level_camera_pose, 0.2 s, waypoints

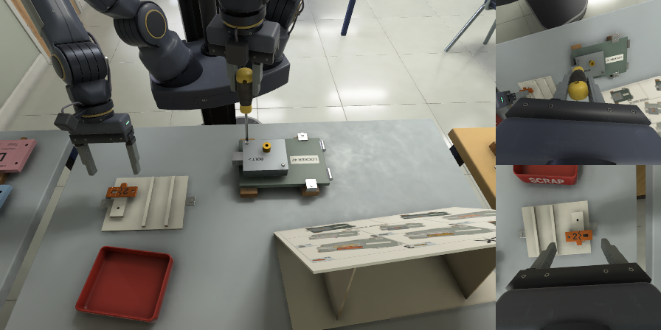R -306 500 350, 1 91 -41, -100 0 -2, 88. L -10 346 435, 0 100 3, 96 0 -29, 33. Base. Camera 582, -1 82 58, 100 2 0
R423625337501591459400500498088 L497586359500600503596500471033 B500500500

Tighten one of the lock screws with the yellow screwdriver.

L498587359498600503578500562024 B501499500
